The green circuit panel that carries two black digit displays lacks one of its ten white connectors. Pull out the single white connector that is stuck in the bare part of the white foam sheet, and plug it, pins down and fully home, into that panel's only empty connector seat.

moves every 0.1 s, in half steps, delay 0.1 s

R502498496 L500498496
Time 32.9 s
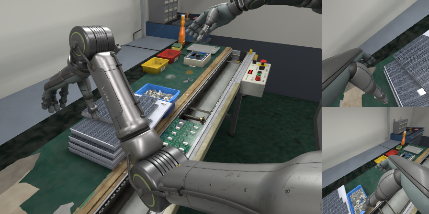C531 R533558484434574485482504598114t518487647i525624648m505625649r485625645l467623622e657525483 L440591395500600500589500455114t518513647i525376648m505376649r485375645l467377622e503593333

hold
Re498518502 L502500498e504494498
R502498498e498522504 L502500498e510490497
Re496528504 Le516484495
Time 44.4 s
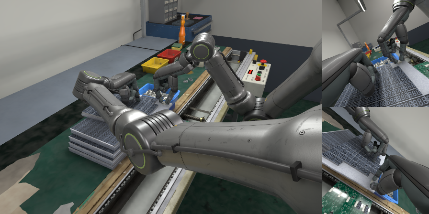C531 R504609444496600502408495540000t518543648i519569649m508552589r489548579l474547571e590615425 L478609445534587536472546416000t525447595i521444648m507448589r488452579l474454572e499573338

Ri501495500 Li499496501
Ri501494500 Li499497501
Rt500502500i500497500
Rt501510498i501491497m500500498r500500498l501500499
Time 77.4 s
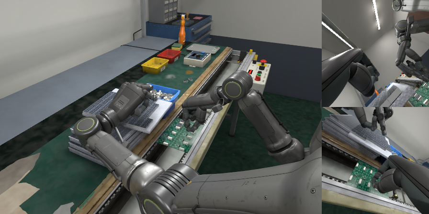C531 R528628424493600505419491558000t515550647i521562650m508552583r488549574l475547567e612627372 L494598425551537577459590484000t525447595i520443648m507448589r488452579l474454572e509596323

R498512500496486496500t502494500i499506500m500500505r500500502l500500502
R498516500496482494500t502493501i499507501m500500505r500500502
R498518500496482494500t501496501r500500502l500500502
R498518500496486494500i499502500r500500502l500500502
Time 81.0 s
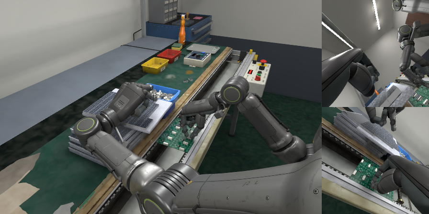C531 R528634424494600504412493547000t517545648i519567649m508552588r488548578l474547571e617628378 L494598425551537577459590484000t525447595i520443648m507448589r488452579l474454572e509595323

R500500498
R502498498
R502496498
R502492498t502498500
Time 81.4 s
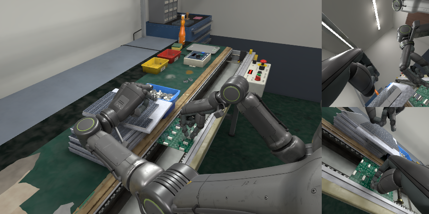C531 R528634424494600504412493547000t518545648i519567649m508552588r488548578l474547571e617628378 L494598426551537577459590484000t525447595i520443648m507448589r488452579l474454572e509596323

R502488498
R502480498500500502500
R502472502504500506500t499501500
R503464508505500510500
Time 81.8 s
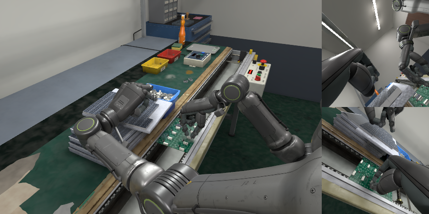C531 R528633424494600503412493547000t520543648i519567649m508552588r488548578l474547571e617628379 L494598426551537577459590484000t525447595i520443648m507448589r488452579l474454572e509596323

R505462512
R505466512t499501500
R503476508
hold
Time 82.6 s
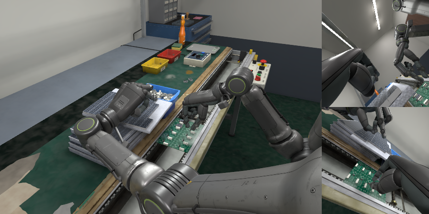C531 R529626426490599506413488547000t518545648i519567649m508552588r488548578l474547571e617628385 L494598426551537577459590484000t525447595i520443648m507448589r488452579l474454572e509596323

R499484508502502502500t500497500i500503500 L497484486500498500500
R501468518502504502500t500494500i499507500 L490470471500494500500
R504444534502506504500t500491500i499510500 L481454447500490500500
R507428549504508504500t500489500i499511500 L475448426500486500500
R510416565504512504500t500489500i499511500 L468446406502484500500
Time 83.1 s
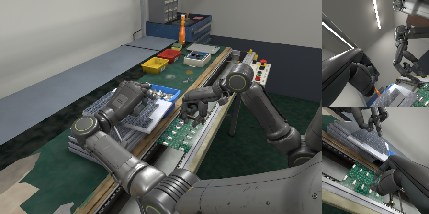C531 R528622429489599506414487549006t518539648i518573649m508552589r488548578l474547571e617627390 L492595422549538579459590482000t525447595i520443648m507448589r488452579l474454572e510598320

R511414575504512504500t500488500i500511500 L463450391502482500500
R513414581504512504500t500489500i500511500 L461458385502482498500
R515418581504512504500t500489500i500511500 L463464385502482498500
R513428573504512504500t500492500i500508500 L469472396502486498500
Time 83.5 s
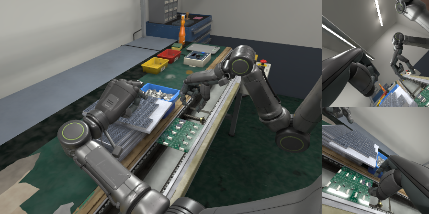C531 R530610440487599509417484553027t518525648i518587649m508552589r488548578l474547571e616623416 L486587408541538583461589478000t525447595i520443648m507448589r488452579l474454572e513607308

R512440563504510504500 L474478412500488500500
R509456547 L480486433500492500500
R506470532502504502500 L487490453500494500500
R505482518 L494494474
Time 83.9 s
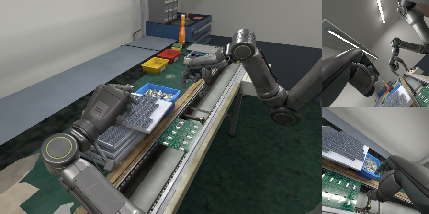C531 R532599452485598511421481558038t518517648i518594649m508552589r488548578l474547571e621611441 L481584392535538586463590475000t525447595i520443648m507448589r488452579l474454572e512612295

L497496486
hold
hold
hold
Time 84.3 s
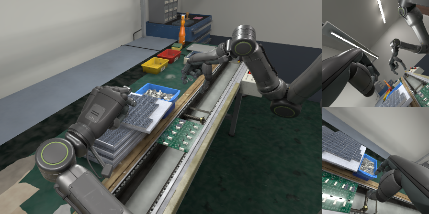C531 R532598454485598512421481558038t518517648i518594649m508552589r488548578l474547571e621609444 L480583390534538586463590475000t525447595i520443648m507448589r488452579l474454572e512612293

hold
hold
hold
hold
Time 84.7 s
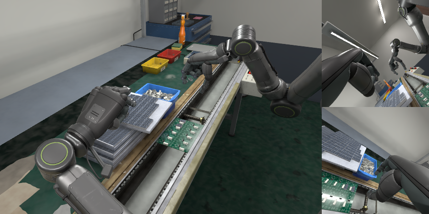C531 R532598454485598512421481558038t518517648i518594649m508552589r488548578l474547571e621609444 L480583390534538586463590475000t525447595i520443648m507448589r488452579l474454572e512612293

hold
hold
hold
hold
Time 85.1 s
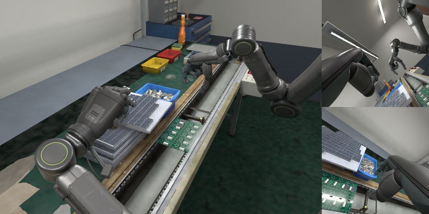C531 R532598454485598512421481558038t518517648i518594649m508552589r488548578l474547571e621609444 L480583390534538586463590475000t525447595i520443648m507448589r488452579l474454572e512612293

done
